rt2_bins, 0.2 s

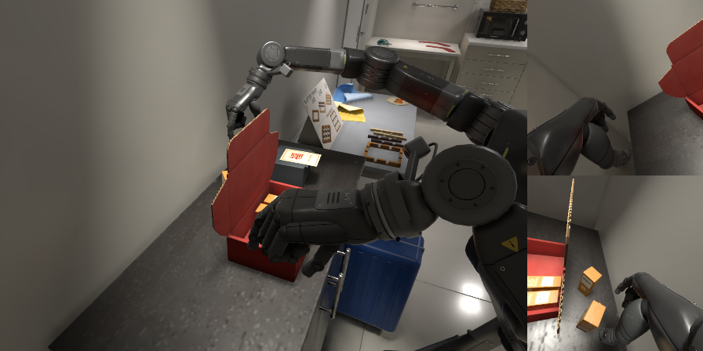R 621 -290 178, -9 13 -99, 82 57 0, 47, tips 15 4 125, 15 89 126, 7 44 74, -10 41 66, -22 39 59. L 522 245 272, 34 -7 -94, -92 19 -35, 41, tips 15 -8 125, 15 -85 126, 6 -44 74, -10 -40 66, -22 -39 60. Base. Camera 535 552 587, 3 -84 -54, -100 -5 2

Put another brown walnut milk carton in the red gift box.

0 126 131 106 128 128 128 157 128 132 128 128 124 128 128 128 128 128 128 128 128 128 128 128 128 128 128 128 128 145 128 128 128 128 128 128 128 128 128 128 128 128 128 128 128 128 128 128
